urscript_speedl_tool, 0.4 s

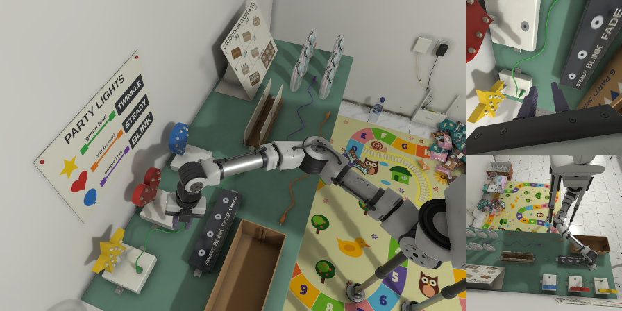R -158 951 435, -24 96 -17, 97 25 3, 28. Base. Camera 1105, 0 80 59, 100 0 0

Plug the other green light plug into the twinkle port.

speedl(in_tool([0.097, 0.052, -0.035, -0.28, 0.15, 1.64]), a=5)
rq_move(189)
set_base([0.000, 0.000, 0.000])
